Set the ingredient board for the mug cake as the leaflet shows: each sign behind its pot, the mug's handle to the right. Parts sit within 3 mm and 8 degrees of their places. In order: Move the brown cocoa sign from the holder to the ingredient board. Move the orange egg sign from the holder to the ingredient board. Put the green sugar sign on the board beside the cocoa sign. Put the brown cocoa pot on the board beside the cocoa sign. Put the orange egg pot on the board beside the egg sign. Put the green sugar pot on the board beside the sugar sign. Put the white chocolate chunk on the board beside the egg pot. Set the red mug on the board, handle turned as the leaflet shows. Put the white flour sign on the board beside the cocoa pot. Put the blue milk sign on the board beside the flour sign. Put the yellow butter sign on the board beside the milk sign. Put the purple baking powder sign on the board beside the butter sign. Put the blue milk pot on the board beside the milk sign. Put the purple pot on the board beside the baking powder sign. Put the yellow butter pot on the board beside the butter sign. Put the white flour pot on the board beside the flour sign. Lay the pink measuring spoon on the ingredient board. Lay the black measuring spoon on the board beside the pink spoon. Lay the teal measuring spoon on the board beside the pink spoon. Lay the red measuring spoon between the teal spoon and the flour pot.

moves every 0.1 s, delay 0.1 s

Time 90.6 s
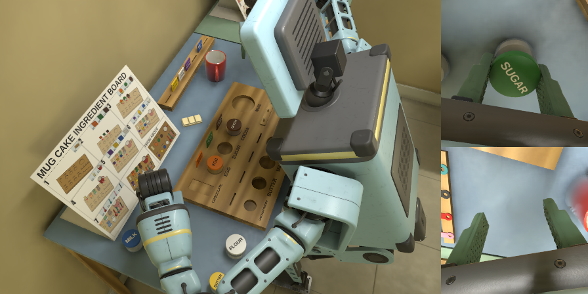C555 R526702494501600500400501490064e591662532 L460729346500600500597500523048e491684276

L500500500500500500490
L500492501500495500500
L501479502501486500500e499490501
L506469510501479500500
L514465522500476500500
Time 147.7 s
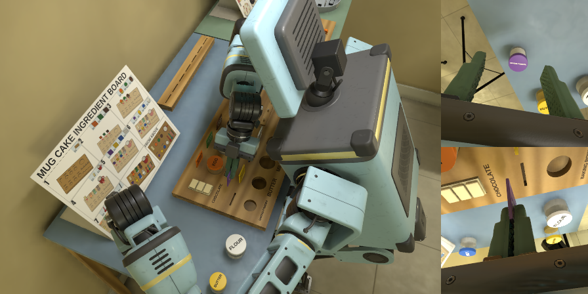C555 R505709369485591461593500463002e516664468 L456701318500600500584500554064e503677266

R502524491
R501516497
hold
hold
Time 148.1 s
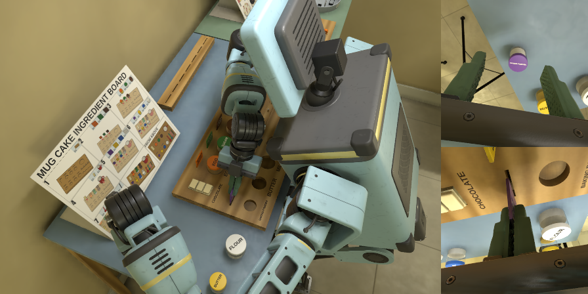C555 R507719364485591461593500463002e514669462 L456701318500600500584500554064e503676266

R500500501
hold
R500501500
R500503500
R500505500
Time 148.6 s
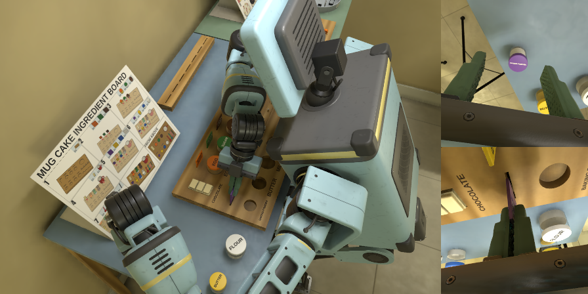C555 R507719364485591461593500463002e514669463 L456701318500600500584500554064e503676266

R500505500
R499505500
R500506500
R500506500
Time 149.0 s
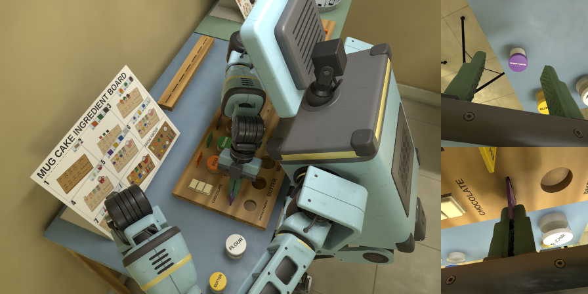C555 R507721364485591461593500463002e514670463 L456701318500600500584500554064e503676266

R500505500
R500505500
R500506500
R500506500
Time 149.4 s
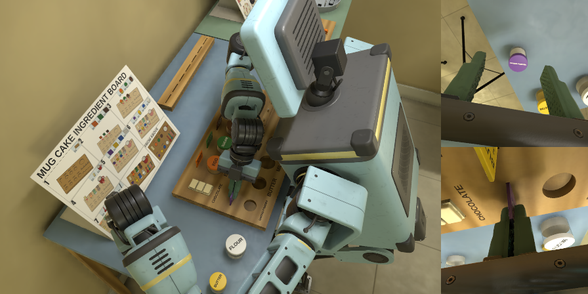C555 R507724364485591461593500463002e514672463 L456701318500600500584500554064e503676266

hold
R500501500
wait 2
R500501500500501500523
hold
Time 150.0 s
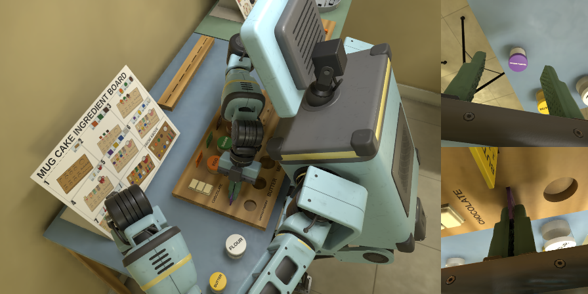C555 R507725364485591461593500463002e514672462 L456701318500600500584500554064e503676266

hold
hold
R500495500 L497503502
R500481500500499500500 L490509508
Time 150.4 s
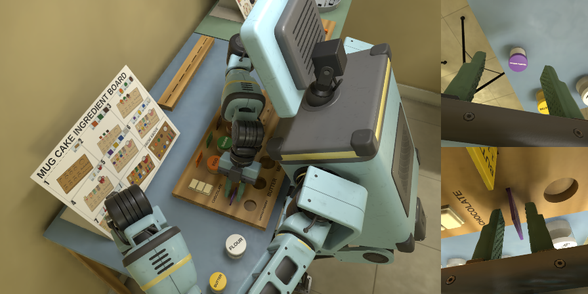C555 R507725364485591461593500463025e514673462 L455701318500600500584500554064e503676266

R502469505501497500500 L482516514
R505465517502491499500 L475521519
R509468531503486499500 L472523521
R512479543504484499500 L474523521
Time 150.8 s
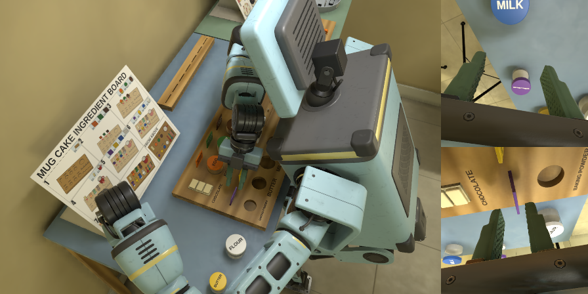C555 R508712369489592462596500472025e515667465 L446708324500600500584500554064e497677270

R514490550505483499500 L478520518
R515496553505483499500e516504544 L483515513500501501500
R515498554505484499500e519504543 L489509509
R515499554505484499500e520507541 L495504504
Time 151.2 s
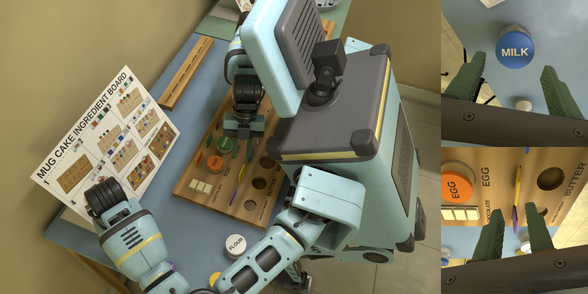C555 R514707394499594467600500499025e522667488 L437716332500600500584500554064e489680278

R515499554505483500500e523507539
R515499554505483500500e526506538
R515499554505483500500e528507536
R514499554505483501500e530508534
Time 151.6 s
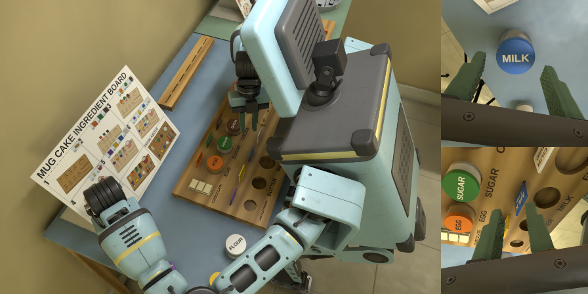C555 R519706415505596473598501521025e530670502 L436717332500600500584500554064e489680278

R514499554505484501500e534506534
R514499554505484501500
R514499554505483501500
R514499554505483501500
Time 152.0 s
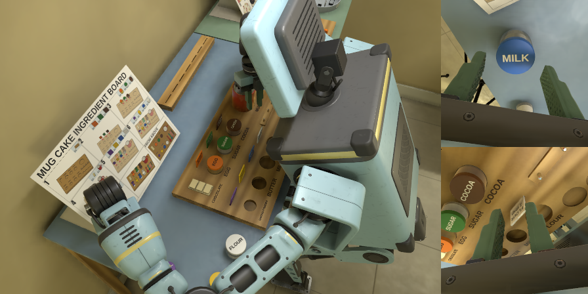C555 R526705442509598482588501548025e549674520 L436716332500600500584500554064e489680278

R514498555505483502500e543504524
R513499555505484502500e545505522
R513499554504484502500e549499519
R513498554504483502500e551498516
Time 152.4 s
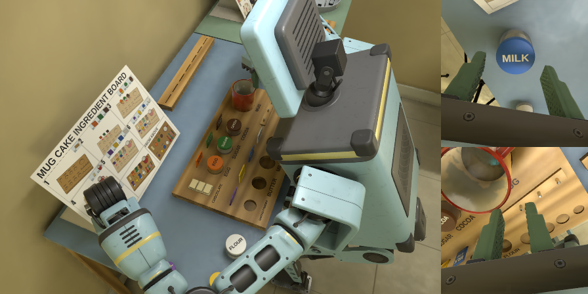C555 R530705463509599489575501566025e564676528 L436717332500600500584500554064e489680278

R514498554504483503500e551502512
R513498554504484503500e548504508
R512498553504484503500
R511498549503484504500
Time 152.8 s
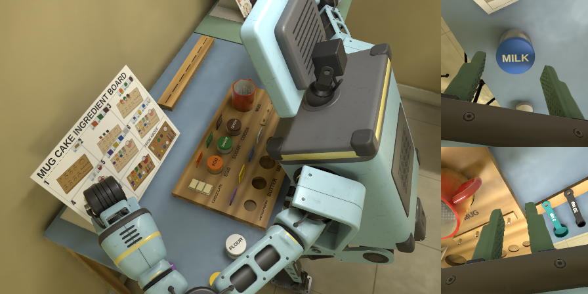C555 R536703487506600495556501583025e586676534 L436717332500600500584500554064e489680278

R509499543503484504500
R507499533503483503500
R504500521502486503500
R501500510502493502500
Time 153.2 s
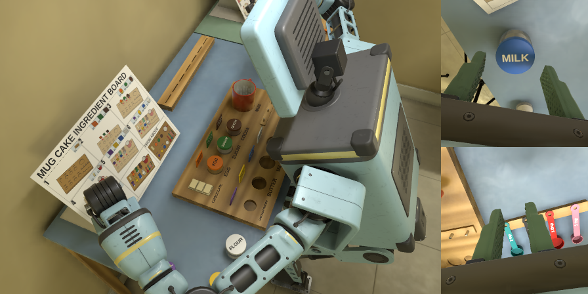C555 R539703504501600499533500594025e601678535 L436716332500600500584500554064e489680278

hold
R500500500
hold
L500505501
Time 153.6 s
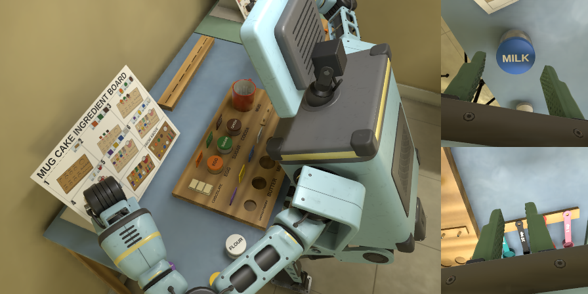C555 R539703505500600500530500595025e604678535 L436717332500600500584500554064e489680278

L501517501
L501526501
L500526500e502505498
L500520500e501502499
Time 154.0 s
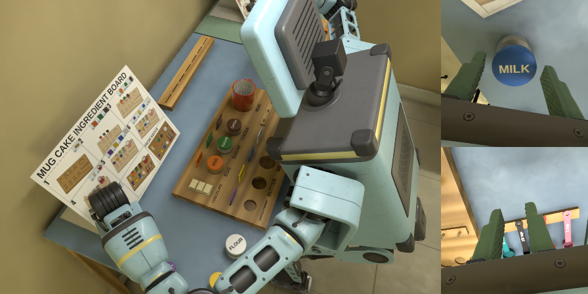C555 R539703505500600500530500595025e604678535 L436725332500600500584500554064e489682278

L501510500
hold
hold
hold
L499500500500500500460
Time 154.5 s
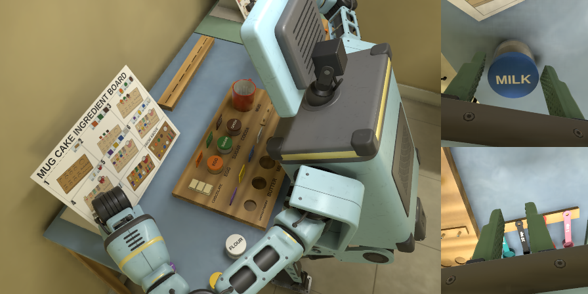C555 R539703505500600500530500595025e604678534 L437728332500600500584500554064e490683277

L499500500500500500460
L500500500500500500460
L501500500500500500490
L500500500500500500490
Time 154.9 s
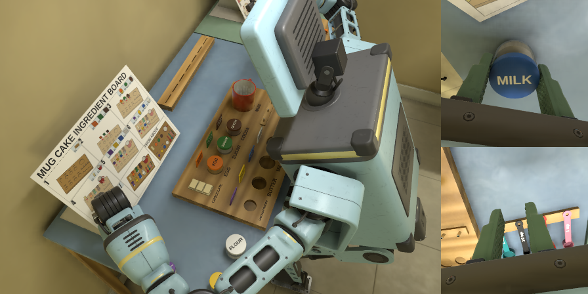C555 R539703505500600500530500595025e604678534 L436728332500600500584500554049e490683277

L500500500500500500490
L502496502500499500500
L508487507500497500500
L517480515500496500500
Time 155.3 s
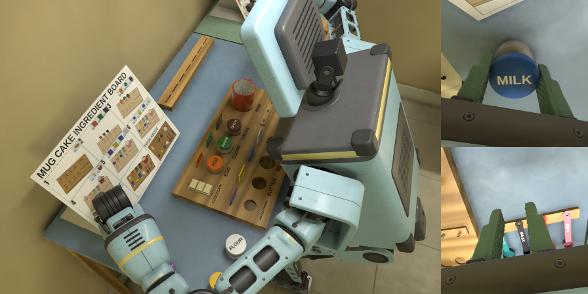C555 R539703505500600500530500595025e604678534 L438726333499600500583501556049e490682277

L528480526500495500500
L536484533500494500500
L539487535500494499500
L540489535500494499500e490493512
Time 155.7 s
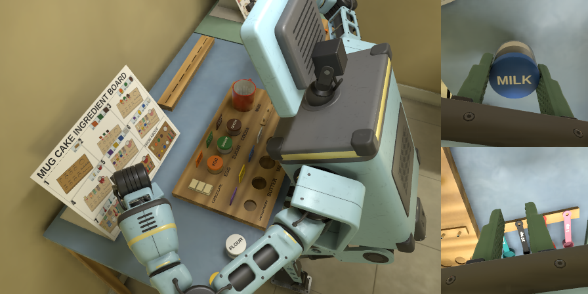C555 R539703505500600500530500595025e604678534 L450719345499600499579501562048e488681279

L540489535501494499500e488492517
L541488535501494499500e486493521
L541489536500494499500e484492524
L541490536500494499500e483489530
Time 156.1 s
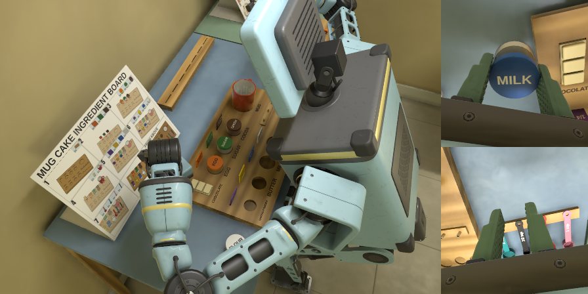C555 R539703505500600500530499595025e604678535 L470714363499600499572501570048e481677289

L540489536500494499500
L539489534500495499500
L537490532501495499500
L532491528501494500500
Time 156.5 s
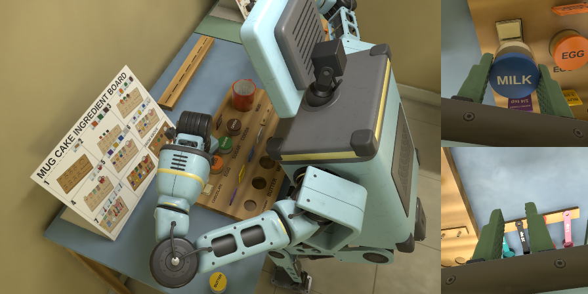C555 R539703505500600500530499595025e604678535 L485710376499600499567501575048e475673301

L524493521500494500500
L515496514500495499500
L507498507
hold
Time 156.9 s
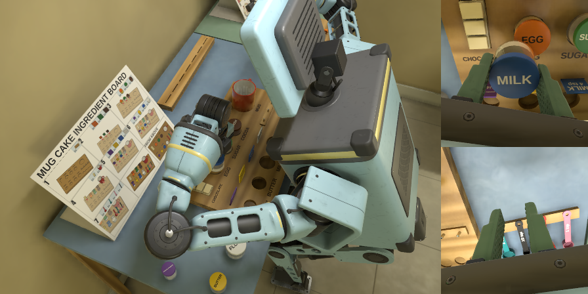C555 R539703505500600500530500595025e604678535 L494707385500600499560501580048e471669313

hold
hold
B499499500
B493494500
B484487500
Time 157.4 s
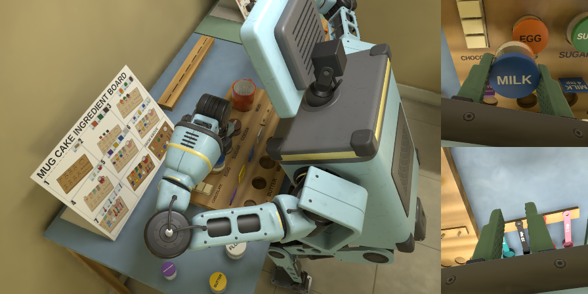C555 R539703505500600500530499595025e604678535 L494707385500600500560500580048e471669314

B475480500
L503499501500500501500 B468474500
B463470501
L501500500 B461469501
